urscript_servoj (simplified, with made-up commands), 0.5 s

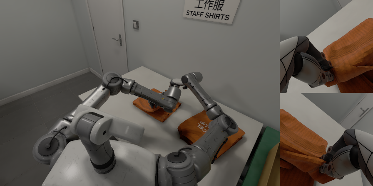R joints 58 54 -35 87 88 -66 -18, 761 -253 116, 9 12 -99, 59 79 15, 0, tips 17 42 135, 26 53 136, 7 54 136, -12 52 132. L joints 106 7 -89 88 82 -112 151, 592 -128 115, 9 12 -99, -59 -80 -15, 1, tips 17 -40 135, 26 -56 136, 10 -59 137, -11 -51 131. Torso joints 592. Base. Camera -114 -145 792, 77 13 -63, 16 -99 -2
right: servoj([1.0193, 0.9380, -0.6174, 1.5153, 1.5285, -1.1517, -0.3062])
right: rq_move(255)
right: set_thumb([0.017, 0.042, 0.135])
right: set_index([0.026, 0.053, 0.136])
right: set_middle([0.007, 0.054, 0.136])
right: set_ring([-0.012, 0.052, 0.132])
left: servoj([1.8533, 0.1233, -1.5552, 1.5310, 1.4307, -1.9578, 2.6386])
left: rq_move(252)
left: set_thumb([0.017, -0.040, 0.135])
left: set_index([0.026, -0.056, 0.136])
left: set_middle([0.010, -0.059, 0.137])
left: set_ring([-0.011, -0.051, 0.131])
set_torso([0.592])
set_base([0.000, 0.000, 0.0000])

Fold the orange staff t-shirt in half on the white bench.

right: servoj([0.8843, 0.9698, -0.5543, 1.5667, 1.5585, -1.0488, -0.3830])
right: set_thumb([0.023, 0.085, 0.112])
right: set_index([0.019, 0.031, 0.124])
right: set_middle([0.005, 0.039, 0.128])
right: set_ring([-0.012, 0.051, 0.132])
left: servoj([1.8338, 0.0138, -1.6130, 1.4679, 1.3962, -1.9786, 2.6793])
left: rq_move(255)
left: set_thumb([0.023, -0.083, 0.113])
left: set_index([0.018, -0.030, 0.123])
left: set_middle([0.006, -0.042, 0.129])
left: set_ring([-0.011, -0.052, 0.131])
set_base([0.000, 0.000, -0.0007])
